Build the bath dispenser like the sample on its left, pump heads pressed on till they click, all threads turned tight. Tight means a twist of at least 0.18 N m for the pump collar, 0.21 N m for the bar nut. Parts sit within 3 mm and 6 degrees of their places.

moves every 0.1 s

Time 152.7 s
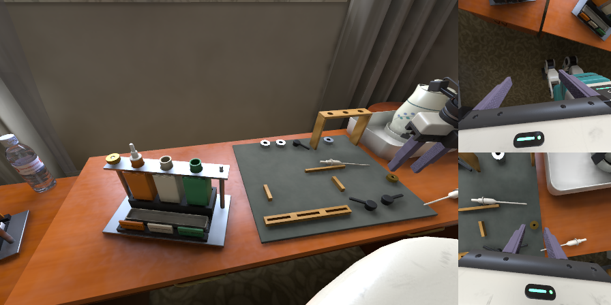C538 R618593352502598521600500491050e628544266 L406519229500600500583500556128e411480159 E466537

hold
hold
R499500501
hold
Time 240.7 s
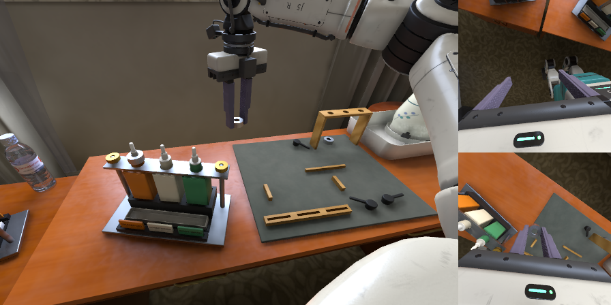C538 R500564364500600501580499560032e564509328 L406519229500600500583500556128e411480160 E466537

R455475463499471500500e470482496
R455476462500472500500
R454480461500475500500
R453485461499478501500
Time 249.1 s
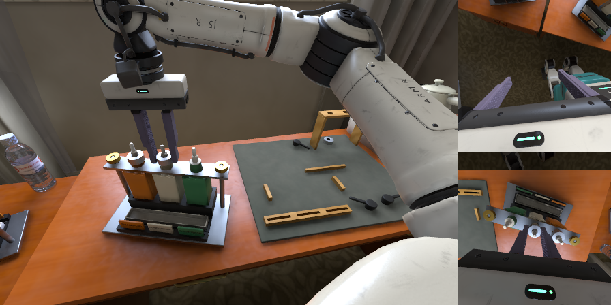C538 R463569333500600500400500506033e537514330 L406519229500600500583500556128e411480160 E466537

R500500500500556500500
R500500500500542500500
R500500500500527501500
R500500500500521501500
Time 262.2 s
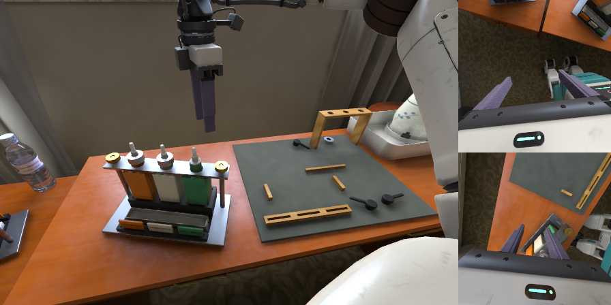C538 R485560358500600500541500409056e551497322 L406519229500600500583500556128e411480160 E466537

R549515532503496499500e537517508
R552516526506493498500e543515502
R555516519510488498500e552519498
R557517514513484497500e559522492
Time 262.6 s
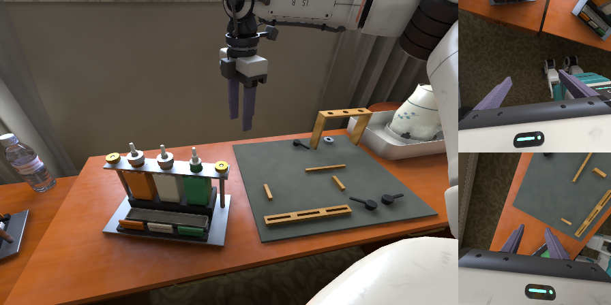C538 R508567370501600509551507414056e571505324 L406519229500600500583500556128e411480160 E466537

R558517508514482495500e561529488
R558515503514482494500e560536483
R559513502515482493500e558540476
R559511502514482492500e553547472
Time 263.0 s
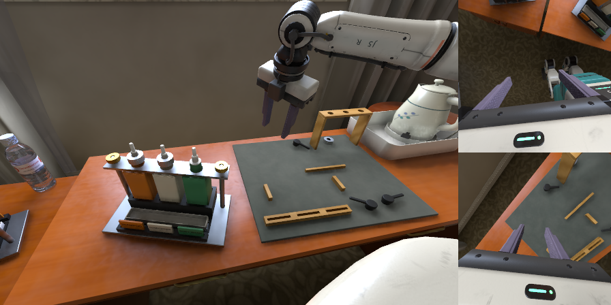C538 R534574373503595531573519435056e597520316 L406519229500600500583500556128e411480160 E466537

R560509502514482491500
R562507503514483490500
R561505504514484489500
R560505505513485488500
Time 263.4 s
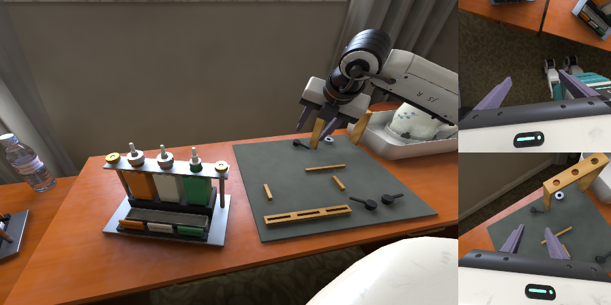C538 R560577374504585552590520461056e616545300 L406519229500600500583500556128e411480160 E466537

R558507509513486487500
R554510514513486487500e510544453
R545518523512488487500e504531464
R534526532510491489500e502516477
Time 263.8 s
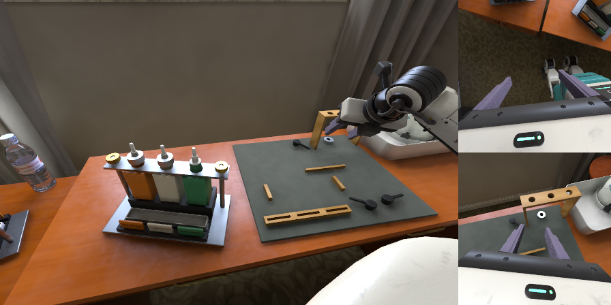C538 R581580379505574567598510481056e621564281 L406519229500600500583500556128e411480160 E466537

R522531537507493492500e501503493
R513531536504496495500e500497505
R506525528502498497500
R502516519
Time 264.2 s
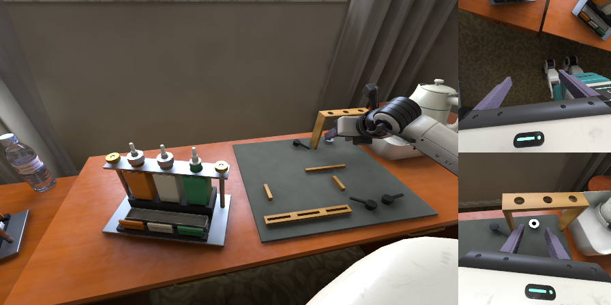C538 R590594395507567574600500491056e621564280 L406519229500600500583500556128e411480159 E466537

R500508510
hold
hold
hold
hold
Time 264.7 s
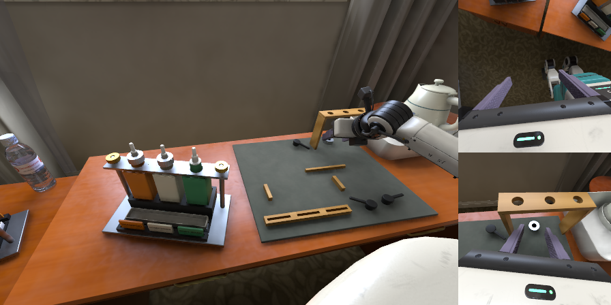C538 R590596397507567574600500491056e621563282 L406519229500600500583500556128e411480160 E466537

R500506507
R500511513500501501500e501485510
R500513515e501480512
R500512513e500481512
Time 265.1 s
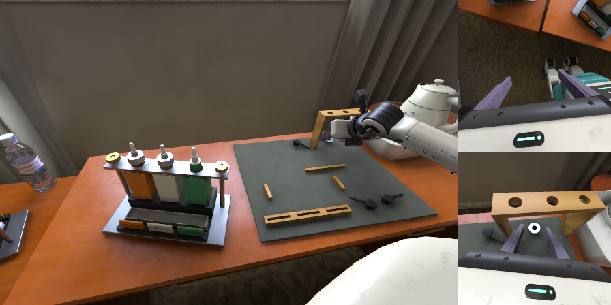C538 R590599401507567574599500490056e621557286 L406519229500600500583500556128e411480160 E466537

R500510511e499487510
R500507508e499490507
R501504504
R500501501500500500460
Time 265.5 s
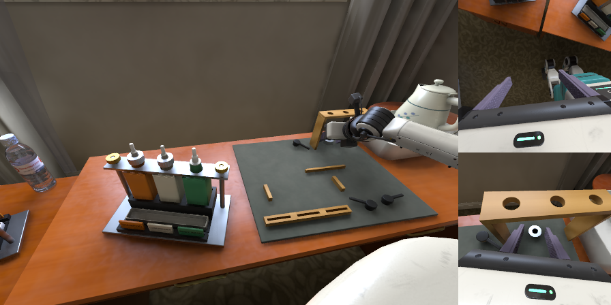C538 R590603405507567574599501490056e620553289 L406519229500600500583500556128e411480160 E466537

R500500500500500500460
R500500500500500500460
hold
hold
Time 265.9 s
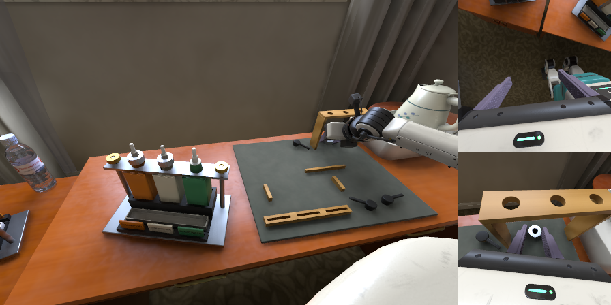C538 R590603405507567574599501490039e620553289 L406519229500600500583500556128e411480160 E466537

R500500500500500500461
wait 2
R500499500
R500492500
R500485499e502495498
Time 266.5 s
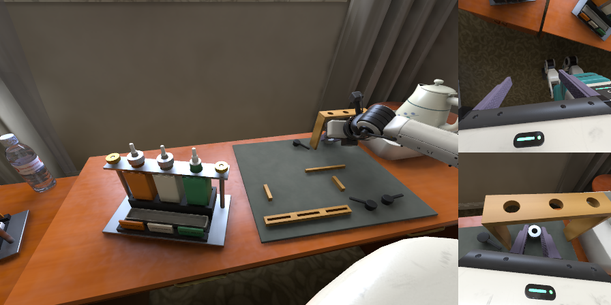C538 R590602405507567574599501490032e620553289 L406519229500600500583500556128e411480159 E466537

R502481492e504498492
R503479483500499500500e506506483
R502475471500497500500
R496471461498494499500
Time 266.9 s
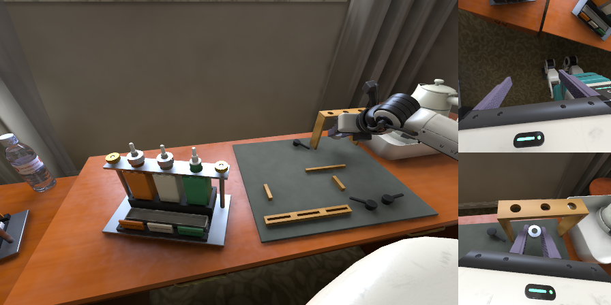C538 R591591396505567574600501493032e623555282 L406519229500600500583500556128e411480160 E466537

R482470457495485499500
R469472456493474498500e503507480
R458475459493467498500e501505490
R450476462495463500500e500503498
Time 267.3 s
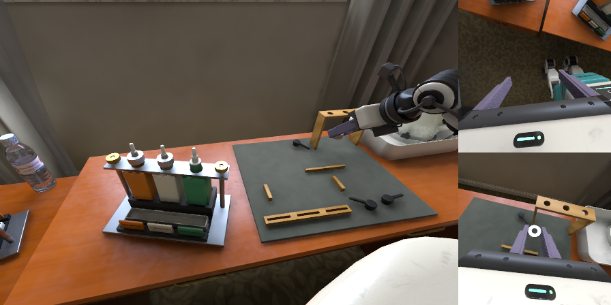C538 R576579377479573565595499532032e624558273 L406519229500600500583500556128e411480160 E466537

R446477464497462501500e499502504
R444477466499462502500e497499512
R443476469501462503500e497497517
R443475471503463505500e496495520
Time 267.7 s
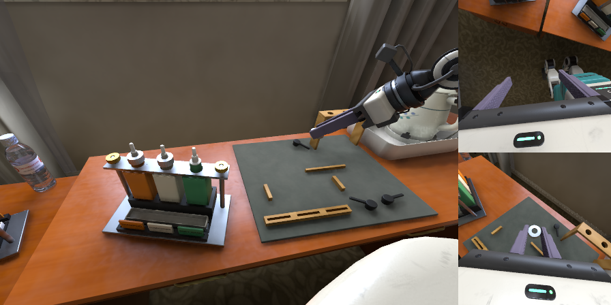C538 R553568363446572544563500577032e624557277 L406519229500600500583500556128e411480160 E466537

R443475472504468506500e494493523
R444474474504475505500e494490524
R446475477502486504500
R447477480500495502500
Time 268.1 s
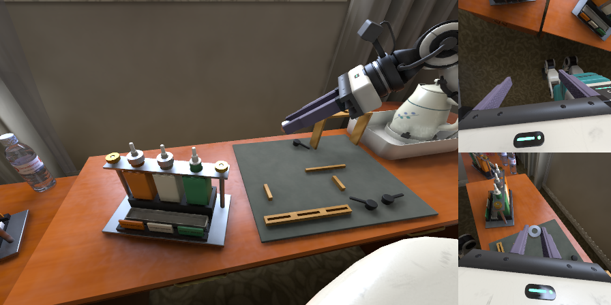C538 R529558352431567528537500593032e621553287 L406519229500600500583500556128e411480160 E466537

R446478481
R446480480
R446484480
R446487480
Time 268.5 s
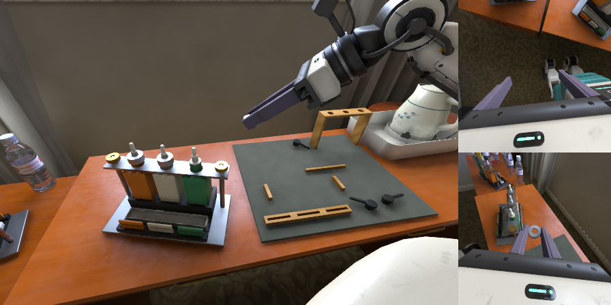C538 R508550344431567528537500593032e615541300 L406519229500600500583500556128e411480160 E466537

R445494478
R446500477e472468529
R453506479
R463510483
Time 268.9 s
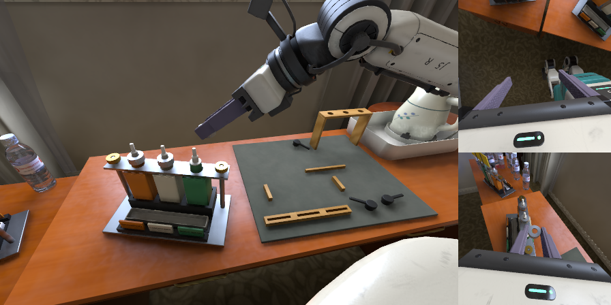C538 R483551334431567527537500593032e603528313 L406519229500600500583500556128e411480160 E466537

R477514489
R489514495
R496515499
R499514500
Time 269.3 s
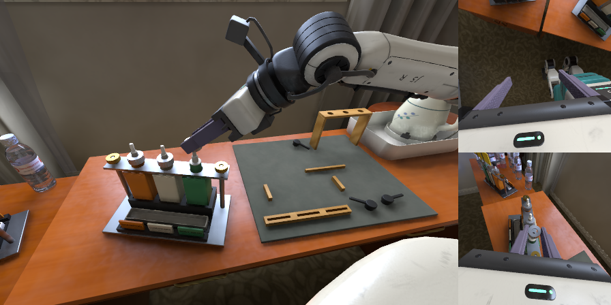C538 R478557332431567527537500593032e599526317 L406519229500600500583500556128e411480160 E466537

R500508500
hold
hold
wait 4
R500509500501500500500
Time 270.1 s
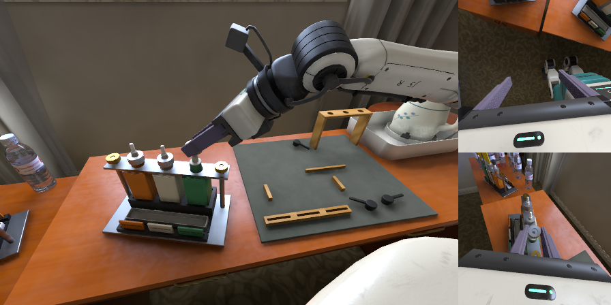C538 R478558332431567527537500593032e599526317 L406519229500600500583500556128e411480160 E466537

R500518500
R500518500
R500513500
R500510500
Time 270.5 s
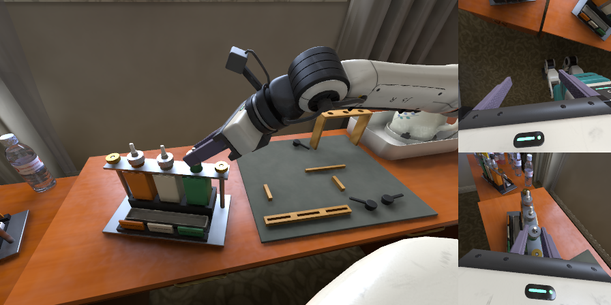C538 R478565332431566528537499593032e600529317 L406519229500600500583500556128e411480160 E466537

R500509500
R500507500
hold
hold
R500500500500500500500
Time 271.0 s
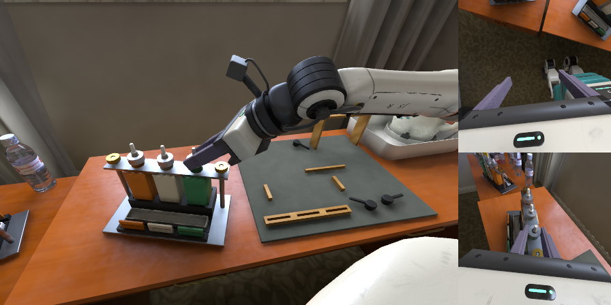C538 R478567332430566528537500593032e600530317 L406519229500600500583500556128e411480160 E466537

hold
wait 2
R500500500500500500510
R500500500500500500508
hold
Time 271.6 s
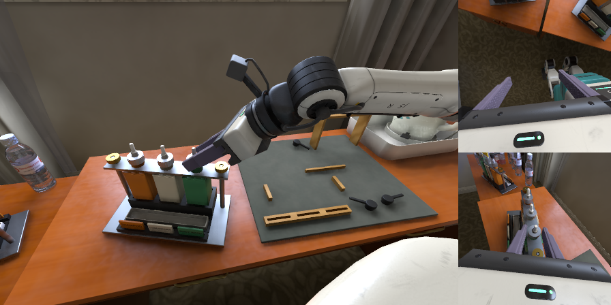C538 R478567332430566528537500593042e600530317 L406519229500600500583500556128e411480160 E466537

hold
R500502501498500494500
R500505502493500481500
R500506501488500470500
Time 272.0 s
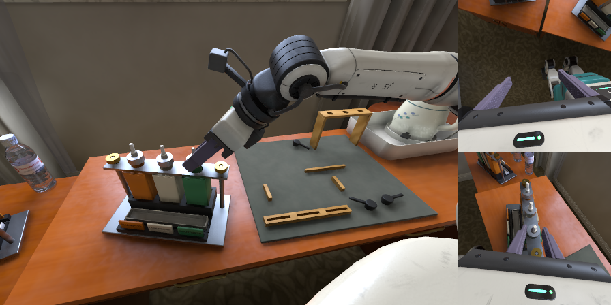C538 R478568332444580522537500593040e594525320 L406519229500600500583500556128e411480160 E466537

R501505499486500465500
R502503498486500465500
R503501498487500465500e426468509
R503499498490492470500
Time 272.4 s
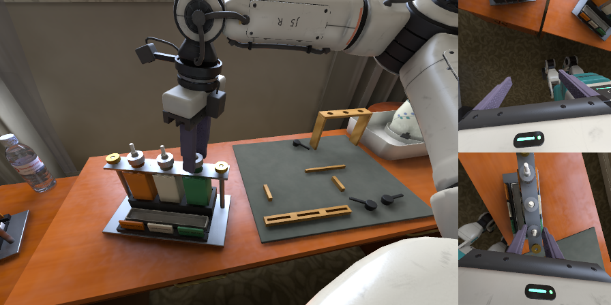C538 R479570332486599505536500593040e563510328 L406519229500600500583500556128e411480160 E466537

R501498499497472484500
R501500500500455496500
R501500501501448500500
R499500501500446500500e499508503
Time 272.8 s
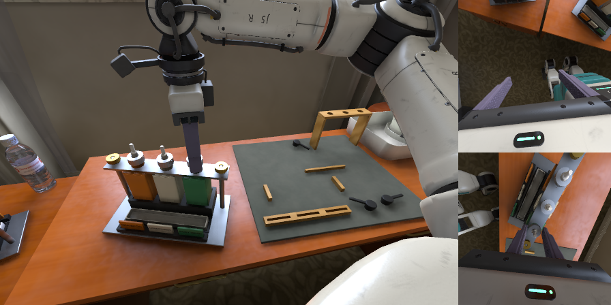C538 R479569331500600501469499595040e554510330 L406519229500600500583500556128e411480159 E466537

R499500501500446500500
R500500500500447500500
R500500500501447500500e499505502
R500501500501446500500
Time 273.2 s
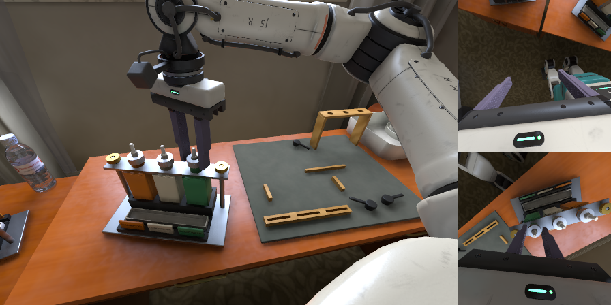C538 R479569331499600501410499544040e554513331 L406519229500600500583500556128e411480160 E466537

R500500500500446499500
R500500500500447499500
R500500500500447500500e499506502
R500500500500447500500
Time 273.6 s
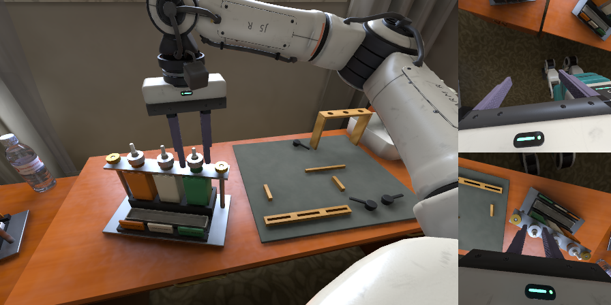C538 R479569331499600500406500466040e553517332 L406519229500600500583500556128e411480160 E466537

R500500500500446499500
R500500500500446499500e498504501
R500500500500447500500
R500500500501455500484
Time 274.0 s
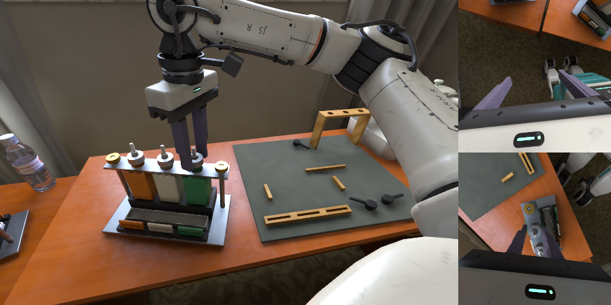C538 R479569331499600500459500409040e553519332 L406519229500600500583500556128e411480160 E466537

R500501500501475500500
hold
hold
hold
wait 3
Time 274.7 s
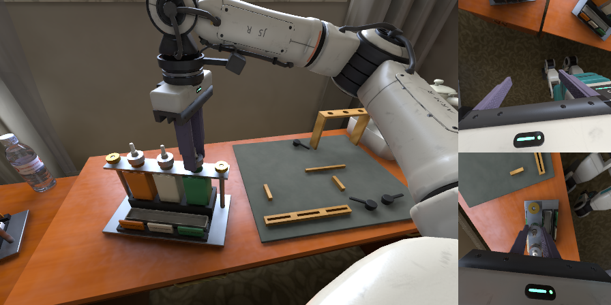C538 R479569331500600501471501404033e552520333 L406519229500600500583500556128e411480160 E466537

R500500501500524500500
R500500501500548500500e501493498
R500500501500557500500
R500500501500558501500
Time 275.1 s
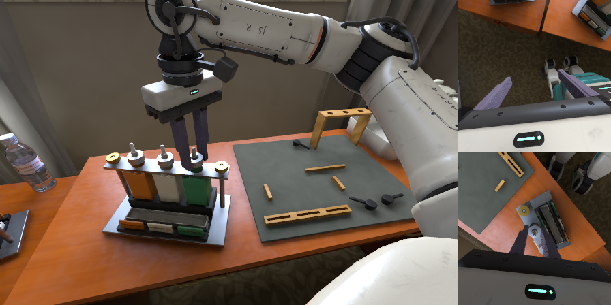C538 R479569331500600501425501434033e553518332 L406519229500600500583500556128e411480160 E466537

R500500500500558501500e502492498
R500500500500559501500
R500500500500558501500
R500500500500557501500e502492497
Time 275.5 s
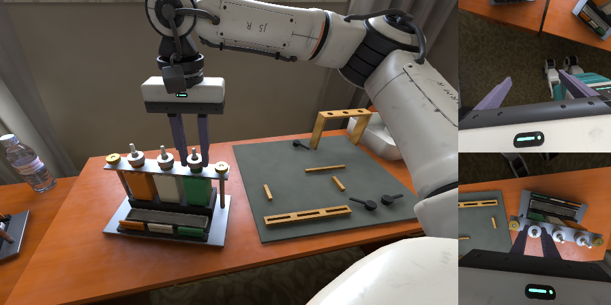C538 R479570331500600501400500505033e553515331 L406519229500600500583500556128e411480160 E466537

R500500500500558501500
R499500500500558501500
R499500501500558501500e503492497
R499500501500558501500
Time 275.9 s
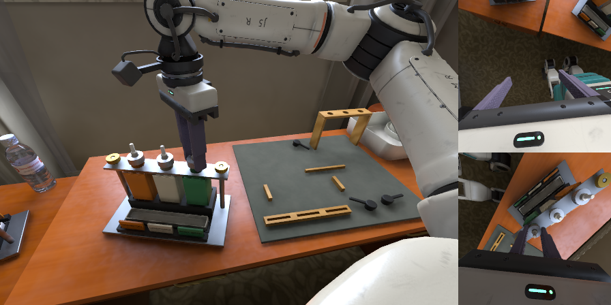C538 R479570331501600500448500586033e553512330 L406519229500600500583500556128e411480160 E466537

R499500501501557501500
R499500501501557501500e503490495
R499500501501558501500
R499500501501558501500
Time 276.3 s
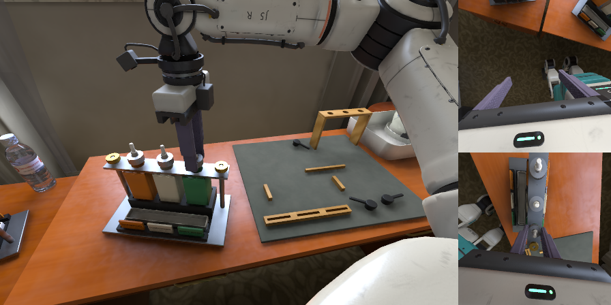C538 R479569331500600500532500595033e554508328 L406519229500600500583500556128e411480160 E466537

R499500501501558501500
R499500501501558501500e501489495
R499500501501557500500
R500500501501557500500
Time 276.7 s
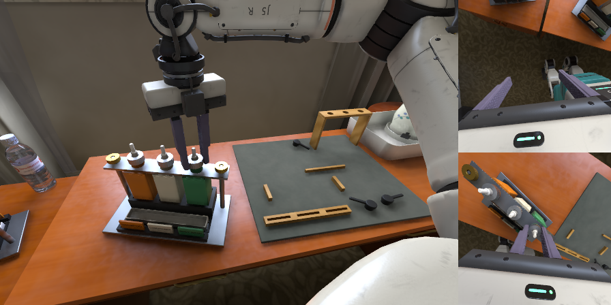C538 R479570331500600500588500547033e554504327 L406519229500600500583500556128e411480160 E466537

R500500501501558500500
R500500501501558500500e499486492
R500500501501557500500
R500500501500557500500
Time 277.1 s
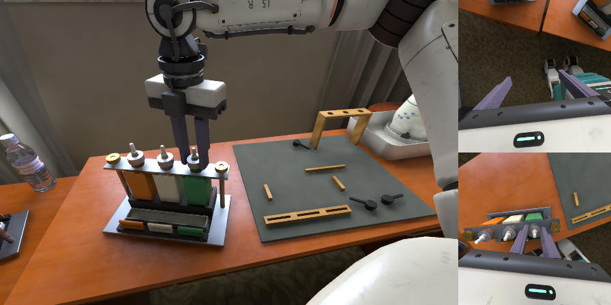C538 R479570331500600500593500463033e554499324 L406519229500600500583500556128e411480160 E466537

R500500501500558500500
R500500501501554500510
R500500501501534500508
R500499501500512500500
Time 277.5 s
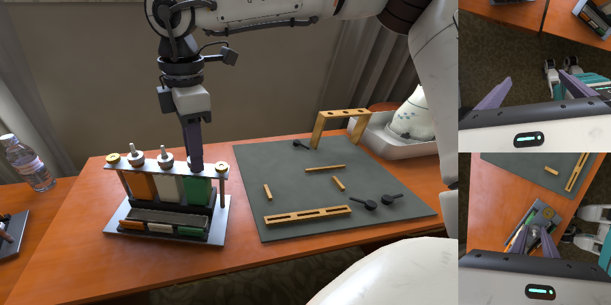C538 R479570331500600501536500407033e553495321 L406519229500600500583500556128e411480160 E466537

hold
hold
hold
R500501500500496500500e500498498
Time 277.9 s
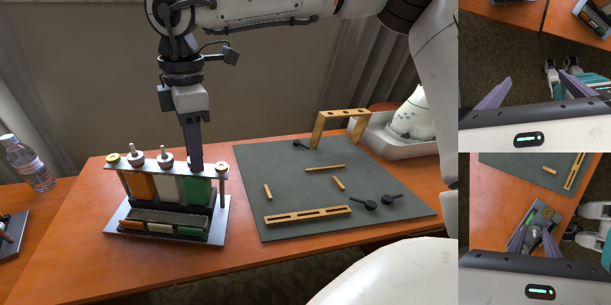C538 R479570331500600500534500406041e553495321 L406519229500600500583500556128e411480160 E466537

R500501500500475500500
R500500500500453500500
R500500500500443500500
R500500500501442500500
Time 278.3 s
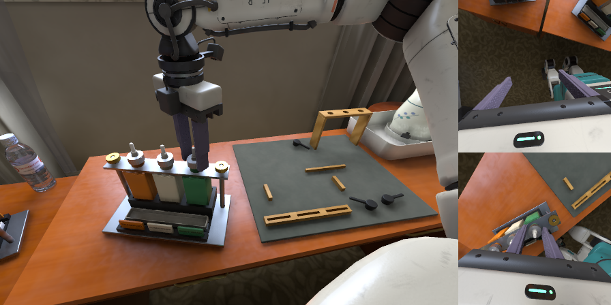C538 R479570331500600500580500441041e554498323 L406519229500600500583500556128e411480160 E466537

R500500500501441500500e501509506
R500500500500441499500
R500500500500441499500
R500500500500441500500
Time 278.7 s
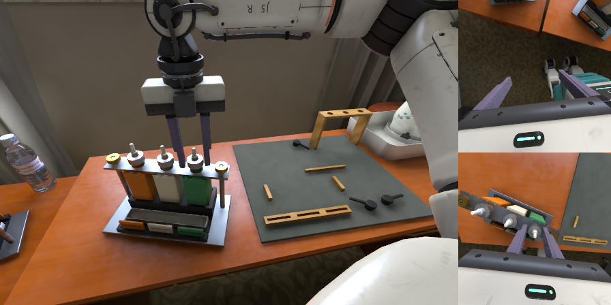C538 R479570331500600501597500525041e554503326 L406519229500600500583500556128e411480160 E466537

R500500500500441500500
R500501500500442499500e500508504
R500500500500442500500
R500499500500441500500
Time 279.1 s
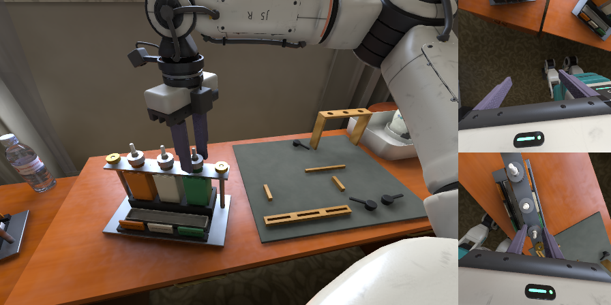C538 R479570331500600501542500591041e554508328 L406519229500600500583500556128e411480160 E466537

R500501500500441500500
R500501500500441499500e499507503
R500500500500441499500
R500500500500441500500
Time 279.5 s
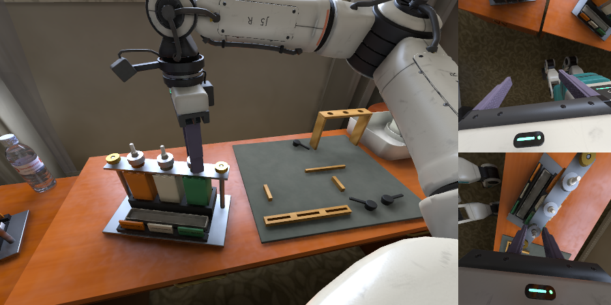C538 R479570331500600501456500590041e554512330 L406519229500600500583500556128e411480160 E466537

R500500500500442500500
R500500500500442500500e499506502
R500500499500441499500
R500500500501441499500
